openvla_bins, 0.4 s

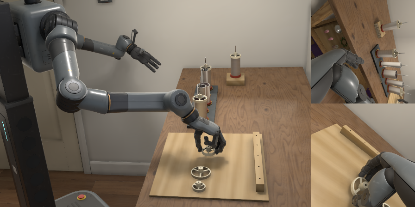R 191 160 1502, 8 91 41, 98 1 -21, 42, tips 17 15 124, 26 72 125, 6 73 125, -13 40 60. L -33 -229 2188, 27 35 -90, -76 -50 -42, 96, tips 17 13 122, 29 -106 123, 6 -107 125, -18 -107 121. Base. Camera 821, -8 -91 -41

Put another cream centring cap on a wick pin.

165 80 162 128 128 128 71 128 128 128 128 128 128 128 128 128 128 128 127 128 128 128 128 128 128 255 128 128 128 128 128 128 128 128 128 128 128 128 128 128 128
